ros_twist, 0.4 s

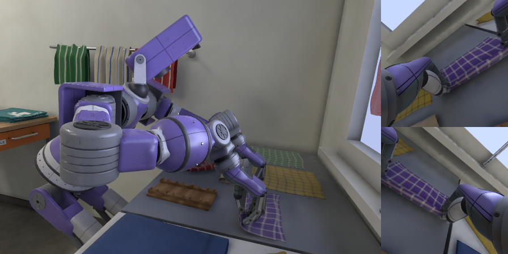R 531 -210 815, 0 0 -100, 100 -5 0, 0, tips 14 39 125, 21 52 126, 4 52 126, -12 47 122. L 541 -25 814, 0 0 -100, -100 5 0, 0, tips 15 -38 125, 21 -51 126, 4 -51 125, -13 -47 122. Base. Camera 503 -798 1157, -22 95 -21, 97 23 6

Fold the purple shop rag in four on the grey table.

right_twist: {linear: {x: -0.040, y: 0.001, z: -0.022}, angular: {x: 0.00, y: 0.00, z: 0.00}}
right_gripper: {position: 0.000}
right_thumb: {thumb_x: 0.000, thumb_y: 0.000, thumb_z: 0.000}
right_index: {index_x: 0.000, index_y: 0.000, index_z: 0.000}
right_middle: {middle_x: 0.000, middle_y: 0.000, middle_z: 0.000}
right_ring: {ring_x: 0.000, ring_y: 0.000, ring_z: 0.000}
left_twist: {linear: {x: -0.040, y: 0.001, z: -0.020}, angular: {x: 0.00, y: 0.00, z: 0.00}}
left_gripper: {position: 0.000}
left_thumb: {thumb_x: 0.000, thumb_y: 0.000, thumb_z: 0.000}
left_index: {index_x: 0.000, index_y: 0.000, index_z: 0.000}
left_middle: {middle_x: 0.000, middle_y: 0.000, middle_z: 0.000}
left_ring: {ring_x: 0.000, ring_y: 0.000, ring_z: 0.000}
cmd_vel: {linear: {x: 0.000, y: 0.000}, angular: {z: 0.000}}
